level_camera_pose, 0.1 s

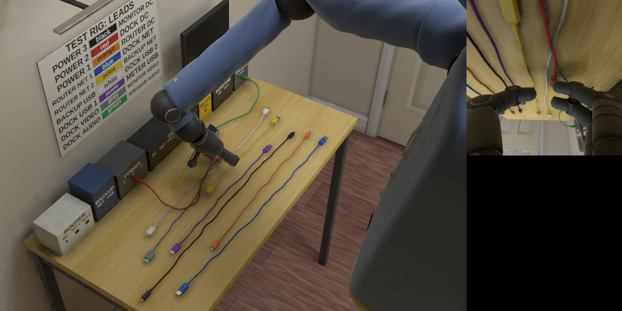R -30 1330 1384, 34 83 44, -79 0 61, 25, tips 0 -25 159, 15 23 160, -15 23 160. Base. Camera 1370, 0 69 72, 100 0 0
R493832596534583544421500561025t500500500i500500500m500500500 B500500500

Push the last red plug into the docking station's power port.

R493833595541574553421500561025
